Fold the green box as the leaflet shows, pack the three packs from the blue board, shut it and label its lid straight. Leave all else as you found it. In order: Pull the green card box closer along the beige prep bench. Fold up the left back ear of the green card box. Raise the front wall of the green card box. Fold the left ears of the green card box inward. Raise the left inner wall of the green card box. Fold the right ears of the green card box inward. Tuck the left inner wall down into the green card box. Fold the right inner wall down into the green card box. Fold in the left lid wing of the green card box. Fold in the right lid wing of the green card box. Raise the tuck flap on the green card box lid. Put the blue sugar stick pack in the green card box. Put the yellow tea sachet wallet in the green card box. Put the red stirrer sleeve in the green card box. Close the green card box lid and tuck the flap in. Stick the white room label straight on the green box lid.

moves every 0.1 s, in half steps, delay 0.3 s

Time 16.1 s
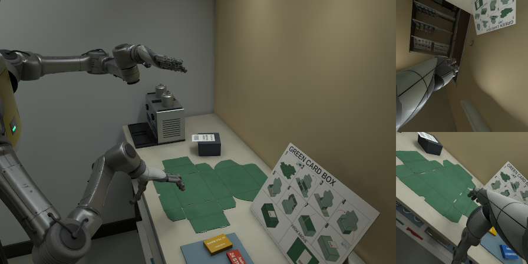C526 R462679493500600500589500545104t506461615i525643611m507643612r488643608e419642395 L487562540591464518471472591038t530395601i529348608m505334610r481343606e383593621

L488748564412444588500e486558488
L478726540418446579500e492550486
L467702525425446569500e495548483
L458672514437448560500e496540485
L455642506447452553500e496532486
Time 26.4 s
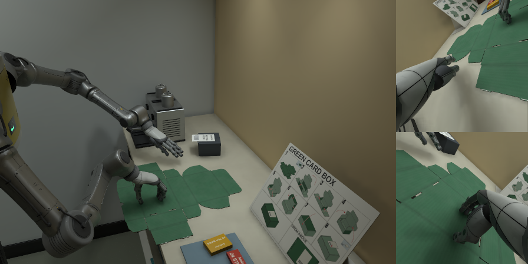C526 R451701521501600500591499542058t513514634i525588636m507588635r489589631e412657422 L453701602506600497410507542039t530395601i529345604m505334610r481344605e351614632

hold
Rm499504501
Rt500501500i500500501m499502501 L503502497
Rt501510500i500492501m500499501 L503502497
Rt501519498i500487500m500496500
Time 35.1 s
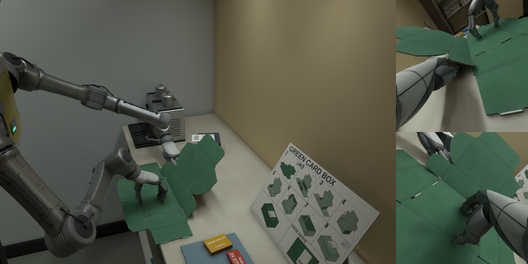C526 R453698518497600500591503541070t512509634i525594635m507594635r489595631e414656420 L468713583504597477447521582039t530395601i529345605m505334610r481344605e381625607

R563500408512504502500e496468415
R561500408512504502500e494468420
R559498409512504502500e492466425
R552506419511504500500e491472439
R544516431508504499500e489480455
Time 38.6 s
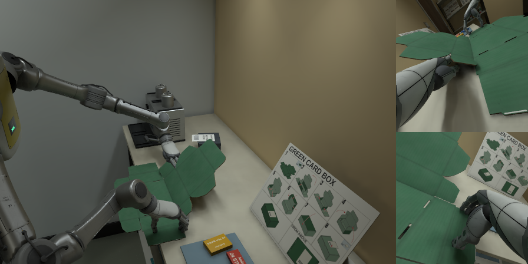C526 R474701479497599517598499521073t511501634i525590636m506589633r489596631e404650390 L467712582504597477448522582039t530395601i529345605m505334610r481344605e381625606

R500534500502496499500t501511501i501506500m501507502
Rt501510501m501508502
R499534498t501509501i500503500
R499534498t501508501i500502500
R502534499504498498500i500502500m500509503
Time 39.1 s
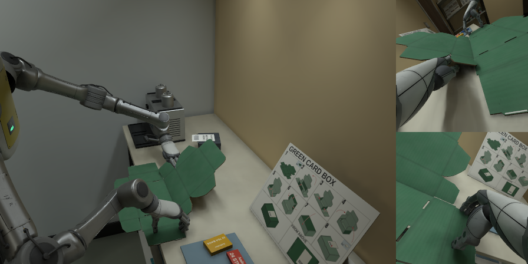C526 R474702480498599516598499521075t510499633i525592636m506587633r488594630e405650390 L467712582504597477448522582039t530395601i529345605m505334610r481344605e382625606

R504534500504500498500
R507534501504502500500t501511501i500499500m500509502
R510534502504502500500t501516501i500497500m500508502
R510534502504502498500t502522501i500494500m500507502
Rt502527500i500493500m500506502
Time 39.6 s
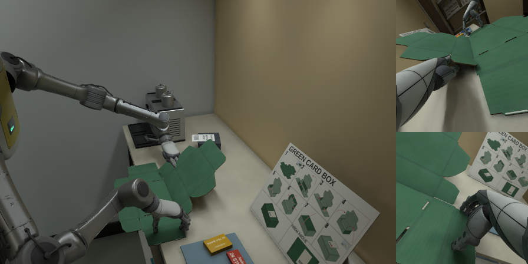C526 R475702480498599516598499520078t510496633i525595636m506585633r489592630e405650391 L467712582504597477448522582039t530395601i529345605m505334610r481344605e382625606

Rt502525500
Rt502520501i499500500m500506502
Rt501515501i500504500m500507503
Rt501512501i500506500m500508503 L498500494500504500500
Rt501510501i500505500 L493498490499512498500
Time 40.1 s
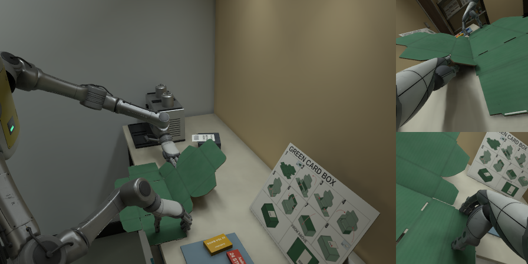C526 R476702480498599516598499519073t510498633i524587636m506587633r489593630e406650392 L467712583504597477447522582039t530395601i528345605m505334610r481344605e382625606

R500534500504502498500t501510501 L497488488502520495500i501500500
R499534498504506498500 L508474488505528491500
R499534498504508498500t501514501i500499500 L513464490508532494500i502499500
R497534499504508500500t501519501i500496500m499507502 L512462488512534497500
R498534501504508498500t502521501i500495500 L504456485517532499500
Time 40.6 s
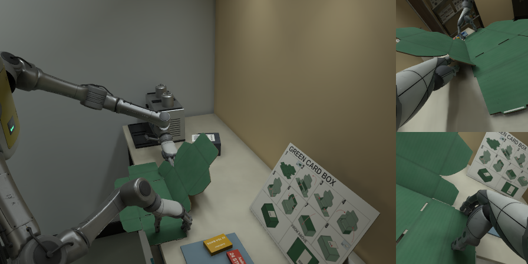C526 R477702480498599516598499518077t510497633i524594636m507586633r490592630e406651392 L467709581505597478460522589039t530395601i528345605m505334610r481344605e383624605

Rt502520501i500497500 L493452479522528501500i501502502
Rt501517501i500501500m499508503 L481454480527518502500i501502502e484450548
Rt501514501i500503500m499509503 L471456478532504499500
Rt501512501i500504500 L464464476533494497500i502498498
Rt501511501 L460470474532492493500i504496495
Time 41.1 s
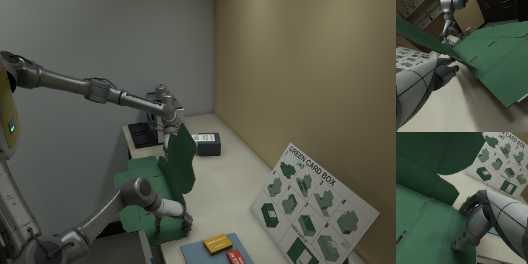C526 R477702480498599516599500516075t510497633i524590636m508586632r489597631e405651393 L467698578502600494484506598038t530395601i528347607m505334610r481344605e386615609

Rt501511501 L460476474532494488500i505495493
Rt501514501i500499500 L458482473531494487500
Rt501517501i500498500m499508503 L457490471529496486500i507495493
Rt501518501i500497500 L458498473528500488500i508495493
Rt501517501i500499500 L466512477522502491500i508496493e496510500
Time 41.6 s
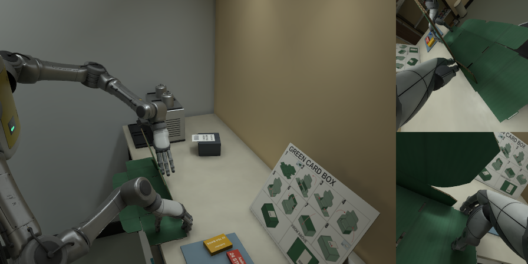C526 R477702480498599516599500516077t510497633i524593636m508586632r489597631e405651393 L457690573508596525475477594038t530395601i525348608m505334610r481344605e378601622

Rt501514501i500501500 L478526485513502494500i508496493
Rt501512501i500502500m498508503 L487532490i507496493
R497534499t501510501i500503500 L491536493503504503500i509500498
L494532496i510498494
Rt501510501 Li511501499
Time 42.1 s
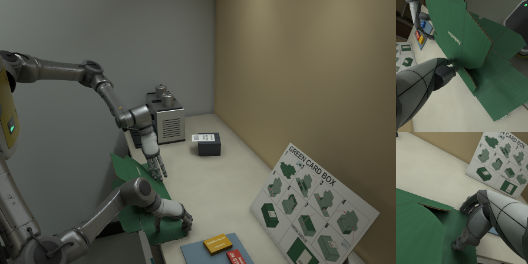C526 R477702480498599516599500516076t510498633i524592636m508587633r489597631e405651393 L450691570515591539471466590040t530395601i523345605m505334610r481344605e375604624

Rt501513501i500499500m498507503 Li517499496m500499498
Rt501516501i500497500 L496514495i519502500m501500500
Rt501518501i500496500m498506503 Li520501500
Rt501517501 Li516502501m500501501
Rt501515501i500501500m498507503 Li517502503
